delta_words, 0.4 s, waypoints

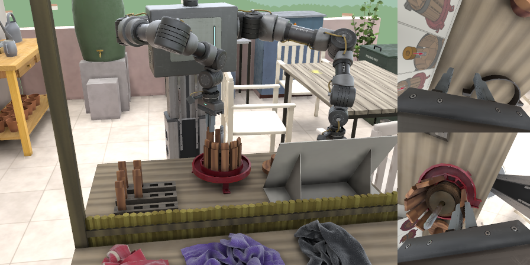R 37 607 1410, -1 100 0, -60 -1 80, 8. L 525 752 1367, 0 100 0, -34 0 94, 48. Base. Camera 802, -1 41 91, 100 2 0

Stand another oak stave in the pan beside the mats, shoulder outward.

R right 1 down 20 tipaway 0 open 16 L right 0 B500500500
